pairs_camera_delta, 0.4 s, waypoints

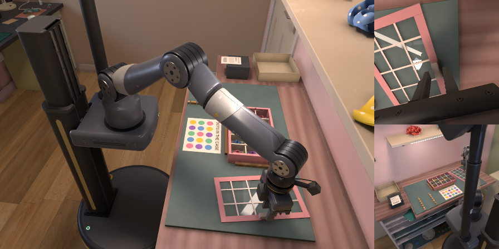R 230 246 761, 0 75 66, 6 66 -75, 27. Base. Camera 734, 0 -75 -66

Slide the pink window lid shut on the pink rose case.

position x=-1 y=+15 z=+14 rotation rx=+0.0 ry=+0.2 rz=+0.5 | base forward=+0 left=+0 turn_left=+0.0
